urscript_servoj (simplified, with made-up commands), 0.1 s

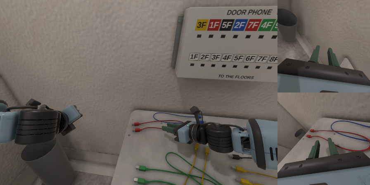R joints 128 47 -117 107 14 -14 -90, 624 -116 792, 61 63 -47, 63 -75 -19, 28. L joints 148 54 -120 127 41 -75 -51, 579 281 872, 75 20 -63, 52 -76 39, 28. Torso joints 281. Base. Head 2 31. Camera 242 3 1205, 86 3 -51, 3 -100 0
right: servoj([2.2416, 0.8149, -2.0461, 1.8640, 0.2416, -0.2390, -1.5687])
right: rq_move(190)
left: servoj([2.5849, 0.9408, -2.0920, 2.2203, 0.7241, -1.3078, -0.8879])
left: rq_move(191)
set_torso([0.281])
set_base([0.000, 0.000, 0.0000])
set_head([0.0349, 0.5401])

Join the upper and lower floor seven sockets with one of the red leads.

right: servoj([2.2651, 0.7949, -2.0870, 1.7708, 0.2216, -0.0199, -1.6166])
left: servoj([2.5730, 1.0028, -2.0769, 2.2440, 0.6900, -1.2500, -0.9985])
set_base([0.000, 0.000, -0.0001])
